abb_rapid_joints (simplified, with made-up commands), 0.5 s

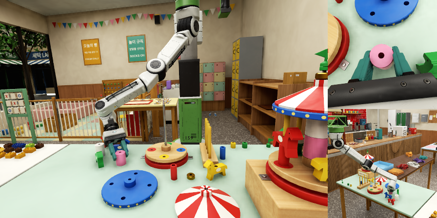R joints 30 46 62 31 1 -79 66, 798 -304 40, 54 46 -70, 64 -76 0, 43. Torso joints 607. Base. Camera 1475 7 382, -97 -15 -20, -15 99 -5
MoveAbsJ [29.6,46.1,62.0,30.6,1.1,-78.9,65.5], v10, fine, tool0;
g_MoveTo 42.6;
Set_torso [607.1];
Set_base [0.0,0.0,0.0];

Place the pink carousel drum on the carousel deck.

MoveAbsJ [10.6,44.5,75.1,61.9,-0.6,-94.3,71.3], v300, fine, tool0;
g_MoveTo 32.9;
